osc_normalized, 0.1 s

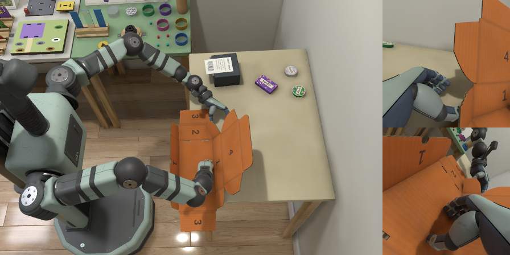R 557 -42 815, 8 0 -100, 6 100 1, 53, tips 15 8 104, 18 75 105, 3 73 105, -10 74 102. L 625 163 839, 2 -90 -43, -100 -2 0, 45, tips 13 -11 105, 17 -68 105, 3 -69 105, -10 -69 102. Base. Camera 576 -541 2155, -5 47 -88, 100 -1 -5

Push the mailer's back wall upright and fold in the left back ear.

[0.000, 0.000, 0.000, 0.000, 0.000, 0.000, -0.34, 0.000, 0.000, 0.000, 0.000, 0.000, 0.000, 0.000, 0.000, 0.000, 0.000, 0.000, 0.000, -0.024, -0.071, 0.003, -0.056, -0.001, 0.002, -0.15, 0.000, 0.000, 0.000, 0.000, 0.000, 0.000, 0.000, 0.000, 0.000, 0.000, 0.000, 0.000, 0.000, 0.000, 0.000]
